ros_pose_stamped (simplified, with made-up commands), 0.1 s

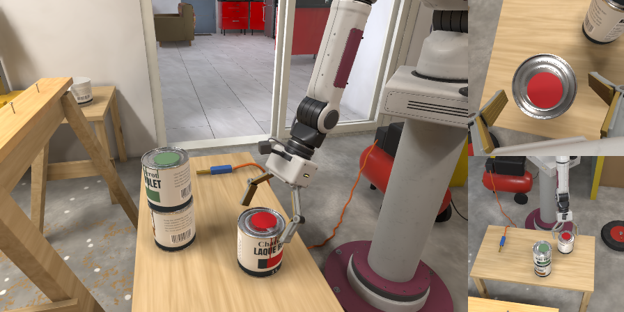R 300 568 618, 22 45 -87, 90 -44 0, 144. Camera 51 1087 1092, 47 -75 -46, -85 -53 0
pose: {position: {x: 0.2995, y: 0.5677, z: 0.6184}, orientation: {x: -0.820, y: -0.511, z: -0.218, w: 0.138}}
gripper: {position: 0.1440}

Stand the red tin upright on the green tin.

pose: {position: {x: 0.3029, y: 0.5741, z: 0.5904}, orientation: {x: -0.820, y: -0.511, z: -0.219, w: 0.139}}
gripper: {position: 0.1040}
